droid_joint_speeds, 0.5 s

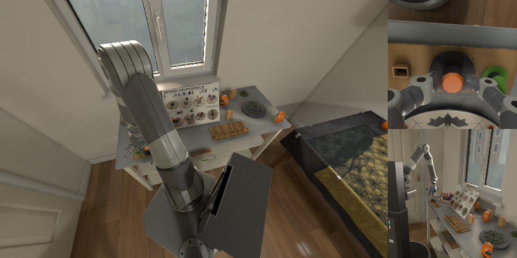R joints 32 31 13 126 -23 28 -57, 454 -149 44, 0 1 -100, 73 68 0, 25, tips 0 -25 175, 30 126 155, 0 23 177, -30 124 157. Torso joints 788. Base. Head -63 53. Camera -26 90 829, 27 -54 -80, -89 -45 0

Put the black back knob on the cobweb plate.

[0.16, -0.11, 0.14, -0.12, -0.05, 0.29, -0.40, 0.93, 0.000, 0.000, 0.000, 0.000, 0.000, 0.000, 0.000, 0.000, 0.000, 0.000, 0.000, 0.000, 0.000, 0.000, 0.000, 0.000, 0.00, 0.00]
